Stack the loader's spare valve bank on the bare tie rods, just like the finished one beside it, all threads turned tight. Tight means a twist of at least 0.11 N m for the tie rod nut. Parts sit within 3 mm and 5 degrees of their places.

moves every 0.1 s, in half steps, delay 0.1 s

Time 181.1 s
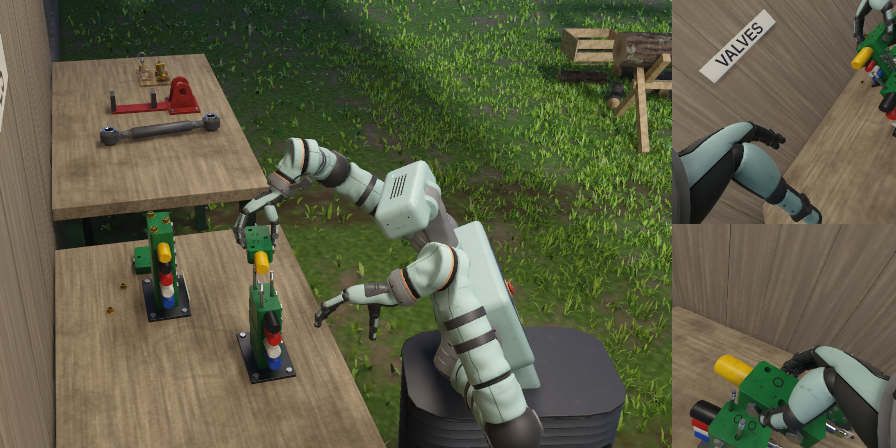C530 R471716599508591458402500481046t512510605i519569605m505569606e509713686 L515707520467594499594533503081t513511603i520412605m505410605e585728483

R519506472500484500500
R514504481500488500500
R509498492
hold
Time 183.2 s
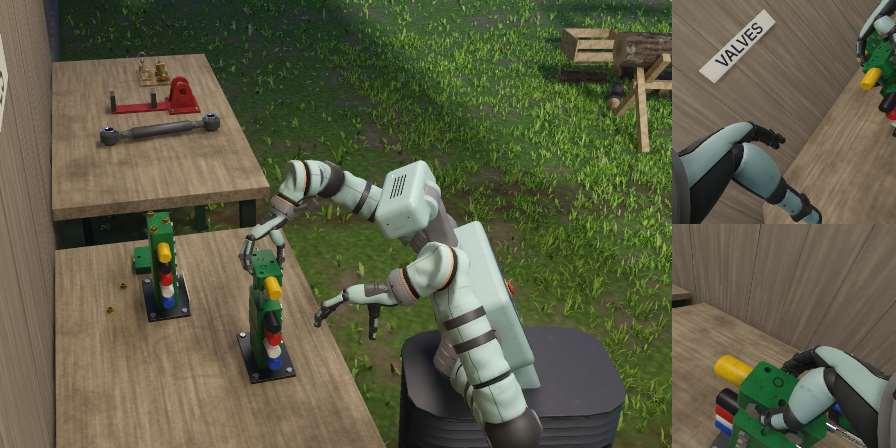C530 R474727592512591459404500470046t511510605i519569605m505569605e505720683 L515707520467594499594533503081t513511603i520412605m505410605e585728483

hold
hold
hold
hold
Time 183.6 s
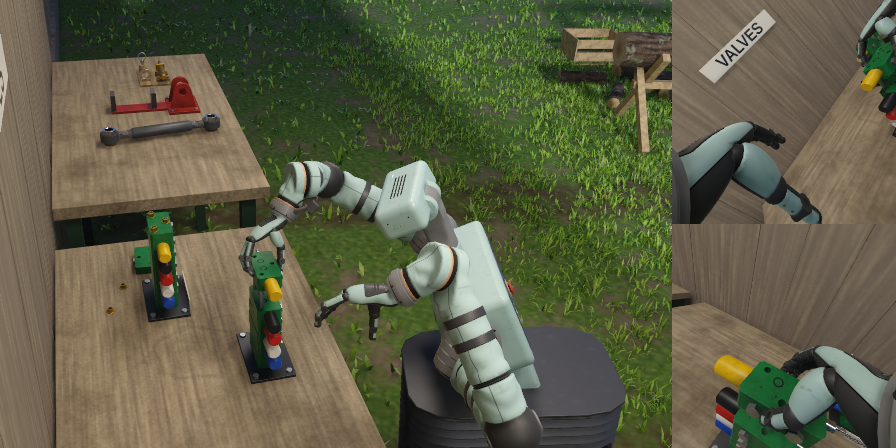C530 R474727592512591459404500470046t511510605i519569605m505569605e505720684 L515707520467594499594533503081t513511603i520412605m505410605e585728483

hold
R503490505
hold
hold
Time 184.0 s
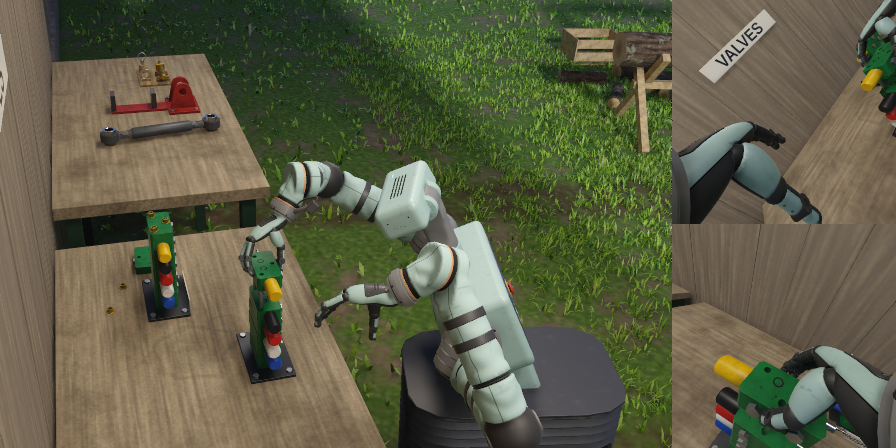C530 R474727592512591459404500470046t511510605i519569605m505569605e505720684 L515707520467594499594533503081t513511603i520412605m505410605e585728483

hold
R505508503
R505528503
R503540505
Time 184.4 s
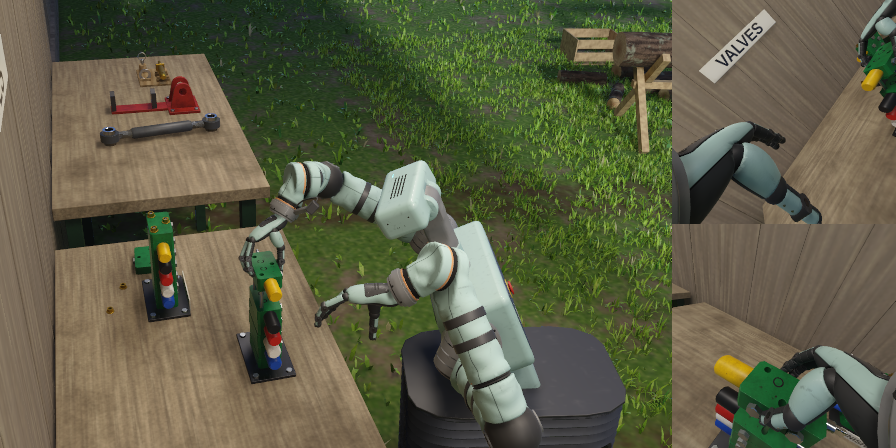C530 R474729592512591459404500470046t511510605i519569605m505569605e505721684 L515707520467594499594533503081t513511603i520412605m505410605e585728483

R503538505
R505530503
R505518503
R505504503
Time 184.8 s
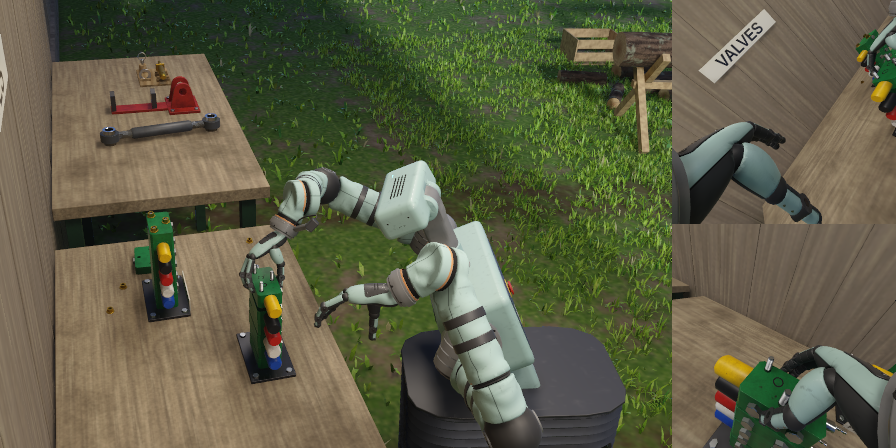C530 R474739592512591459404500470046t512510605i519569605m505569605e503726687 L515708520467594499594533503081t513511603i520412605m505410605e585728483

hold
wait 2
R503498504t502517497i500491499m500491498
Rt499500500i500500501m500500501
Rt500499500i500501500m500501500
